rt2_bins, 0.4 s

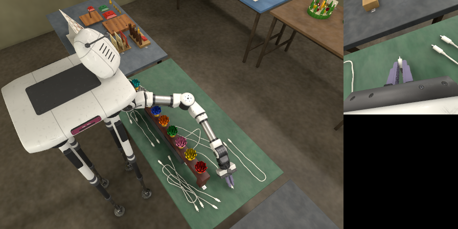R 516 -674 838, -9 -69 -72, -99 15 -1, 10. Base. Camera -20 -858 2248, 32 47 -82, 81 -58 -2

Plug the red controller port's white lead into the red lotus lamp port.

0 132 140 165 140 120 73 254 128 128 128
